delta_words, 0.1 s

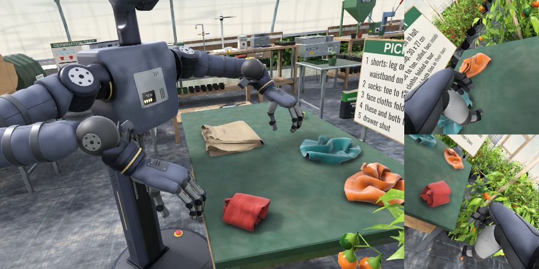R -78 351 454, 11 99 0, 99 -11 -2, 48, tips 15 16 124, 21 79 126, 4 78 125, -13 79 122, -28 81 109. L 242 339 826, 7 100 -6, -79 9 60, 46, tips 15 -16 124, 21 -77 125, 4 -77 125, -13 -78 122, -28 -80 109. Base. Camera 1317, -3 38 92, 100 9 0

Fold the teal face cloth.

R right 29 up 6 away 18 cw 9t500500500i500500500m500500500r500500500l500500500 L right 0 close 1t500500500i500499500m500499500r500501500l500500499 B500500500
